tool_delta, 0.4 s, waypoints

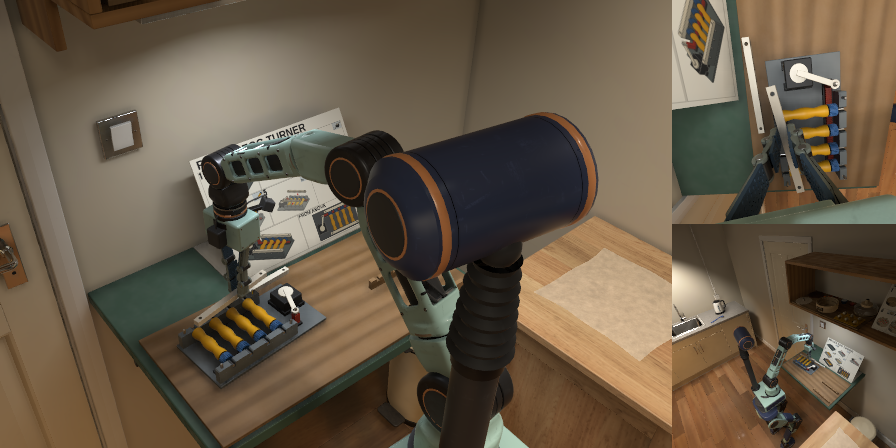R -192 923 1054, 0 100 -1, 79 -1 -61, 13. Camera 1030, 0 59 81, 100 -1 0

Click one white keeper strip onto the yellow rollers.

R478488510501499515494
